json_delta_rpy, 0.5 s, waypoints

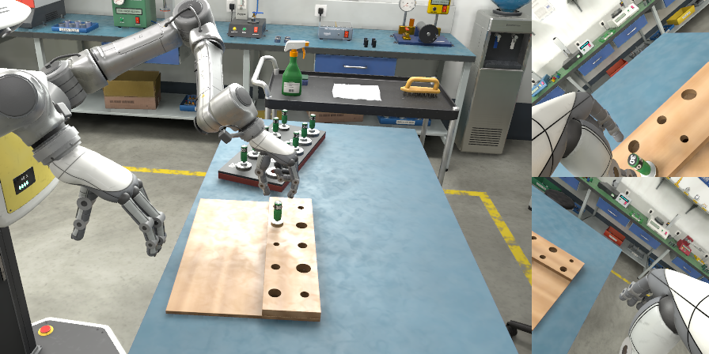R 495 -355 261, 0 0 -100, 100 0 0, 104, tips 9 -10 133, 25 112 135, 7 113 135, -11 113 131. L 687 91 116, 5 0 -100, -100 6 -5, 25, tips 14 -22 134, 17 -79 136, 7 -47 80, -11 -43 71. Base. Camera 795 -953 694, -12 88 -46, 99 15 3

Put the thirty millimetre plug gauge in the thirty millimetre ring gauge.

{"right": {"position": {"x": -0.2, "y": 0.3, "z": 0.2}, "rotation": {"roll": 0.0, "pitch": 0.1, "yaw": 0.0}}, "left": {"position": {"x": -0.2, "y": 0.9, "z": -7.6}, "grip": 0.17, "thumb": {"thumb_x": 1.0, "thumb_y": -5.7, "thumb_z": 0.0}, "index": {"index_x": -0.1, "index_y": 5.6, "index_z": 0.0}, "middle": {"middle_x": 0.0, "middle_y": 0.0, "middle_z": 0.1}, "ring": {"ring_x": 0.0, "ring_y": 0.1, "ring_z": 0.0}}, "base": {"forward": 0.0, "left": 0.1, "turn_left": 0.0}}
